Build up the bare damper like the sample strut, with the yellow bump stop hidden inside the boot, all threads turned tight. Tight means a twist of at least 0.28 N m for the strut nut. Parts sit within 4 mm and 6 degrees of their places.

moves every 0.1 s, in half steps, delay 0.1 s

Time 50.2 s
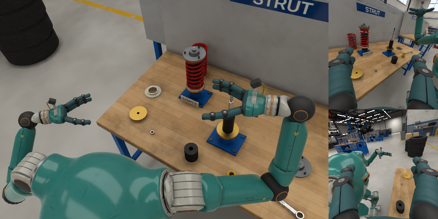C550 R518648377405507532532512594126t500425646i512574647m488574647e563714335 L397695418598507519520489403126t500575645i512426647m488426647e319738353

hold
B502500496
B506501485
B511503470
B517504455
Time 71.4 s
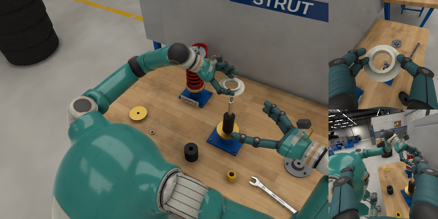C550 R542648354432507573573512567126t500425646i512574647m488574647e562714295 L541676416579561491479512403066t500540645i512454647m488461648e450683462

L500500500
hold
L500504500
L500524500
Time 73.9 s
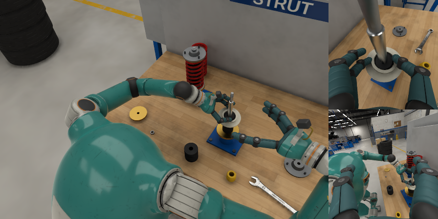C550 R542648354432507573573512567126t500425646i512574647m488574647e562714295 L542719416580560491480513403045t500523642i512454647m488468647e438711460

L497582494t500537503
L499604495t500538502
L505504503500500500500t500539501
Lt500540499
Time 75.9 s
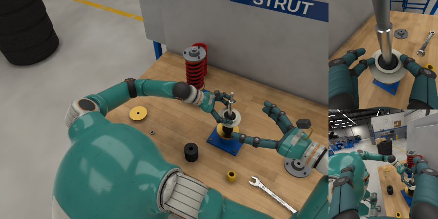C550 R542648354432507573573512567126t500425646i512574647m488574647e562714295 L542719418582556491480514403069t500549646i512452647m488474646e436713461

Lt500502500i500499500m500479501
Lt500497500i500503500
Lt500496500i500503500
hold
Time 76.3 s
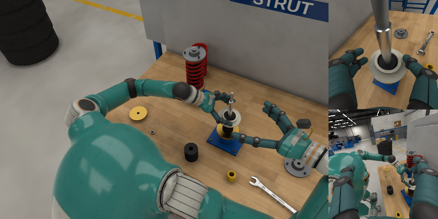C550 R542648354432507573573512567126t500425646i512574647m488574647e562714295 L542719418582556491480515403085t500553646i512449647m488454647e436713461

hold
L499500497502500501500
L500502493505500503500
L499502490507500504500
L498504492505500503500
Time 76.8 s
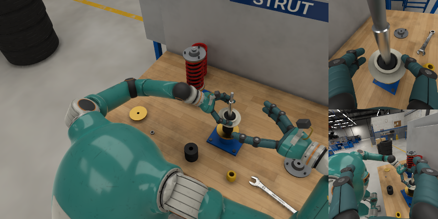C550 R542648354432507573573512567126t500425646i512574647m488574647e562714295 L542719417582557492480516403083t500551646i512451647m488451647e436712460

L498502492505498503500
L498502492507498504500
L499502490507500504500
L498504492505500503500
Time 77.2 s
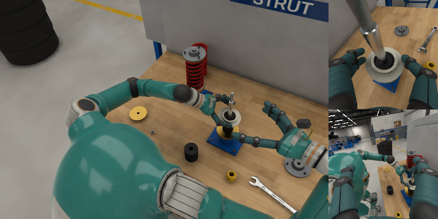C550 R542648354432507573573512567126t500425646i512574647m488574647e562714295 L542719416580559496480520404083t500551646i512451647m488451647e439711460

L499502495
hold
hold
Lt500490500m500509500
Lm500522500
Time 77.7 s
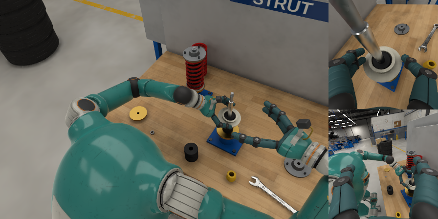C550 R542648354432507573573512567126t500425646i512574647m488574647e562714295 L541720414580560497480522405083t500551646i512451647m488451647e440711459

Lm500522500
Lm500519499
Lm500523497
Lm500525494
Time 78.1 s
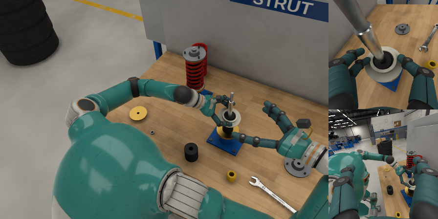C550 R542648354432507573573512567126t500425646i512574647m488574647e562714295 L542720415580560497480522405067t500541646i512451647m488464648e440711459

Lm500525494
L499502490t500499500m500525494
Lt500498500m500525494
Lt500497499m500524493
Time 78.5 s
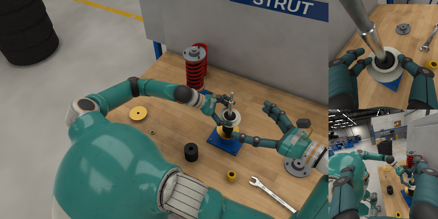C550 R542648354432507573573512567126t500425646i512574647m488574647e562714295 L542720416580560498480523405065t500541645i512451647m488468648e440710460

Lt500495499
Lt500494499
Lt500493499
L498502492497502498500
L498502496495502497500
L498502499493502496500
L497502501490502494500t500499501
L497502501488500493500t500497501
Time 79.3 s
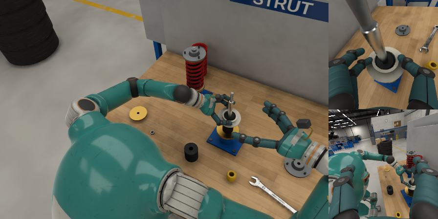C550 R542648354432507573573512567126t500425646i512574647m488574647e562714295 L542719416581558496480521404065t500542645i512451647m488469647e438712460

L497504498488500493500t500494501
L496504495488500493500t500490500
L497504494490500494500t500486499
L497504494493502496500t500483498
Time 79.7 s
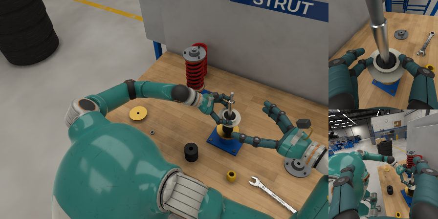C550 R542648354432507573573512567126t500425646i512574647m488574647e562714295 L542719417584553492482515403066t500544646i512451647m488471647e434715460

hold
hold
hold
L501502498496500500500
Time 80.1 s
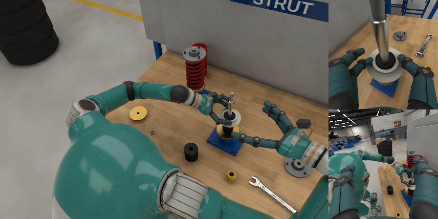C550 R542648354432507573573512567126t500425646i512574647m488574647e562714295 L541720417585551490481513403065t500542646i512451647m488470647e433716460

L502502501494500499500
L501504503494500499500t500498499
L499504502494500499500t500497499
L500508500t500495498
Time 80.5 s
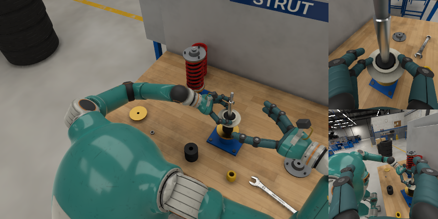C550 R542648354432507573573512567126t500425646i512574647m488574647e562714295 L541720417586551489481509402065t500543646i512451647m488470647e432717460

L499514497t500489498
L500516496t500484498
L500516496t500481498
L499514497
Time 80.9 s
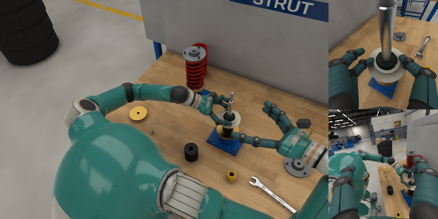C550 R542648354432507573573512567126t500425646i512574647m488574647e562714295 L542722418586550488482508402066t500545645i512451647m488473646e431719459

L499512497
L498508499
Lt500504501
Lt500507501
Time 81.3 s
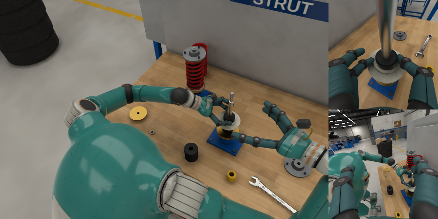C550 R542648354432507573573512567126t500425646i512574647m488574647e562714295 L542724418586550488482508402058t500537645i512451647m488473646e430720459

Lt500509502
Lt500507501m500518494
Lt500501500m500517494
Lt500496499
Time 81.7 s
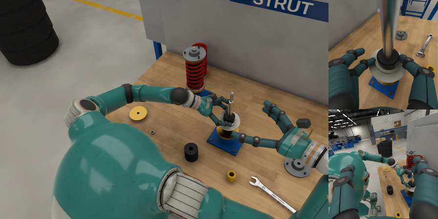C550 R542648354432507573573512567126t500425646i512574647m488574647e562714295 L541725419586550489482508402065t500546647i512451647m488476646e430720459

Lt500494499
hold
Lt500506500
Lt500513499
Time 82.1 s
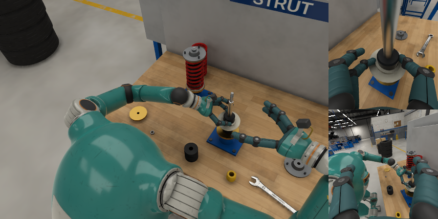C550 R542648354432507573573512567126t500425646i512574647m488574647e562714295 L541725419586550489482508402062t500542646i512451647m488477645e430720459

Lt500514499
Lt500504500
Lt500497500
Lt500494501
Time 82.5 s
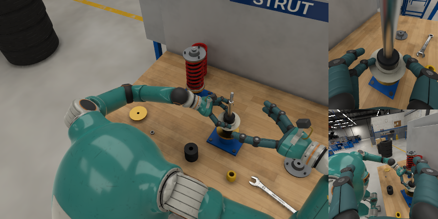C550 R542648354432507573573512567126t500425646i512574647m488574647e562714295 L541725419586550489482508402073t500554645i512451647m488477645e430720459

Lt500496500
hold
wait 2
L500504488
L500508488
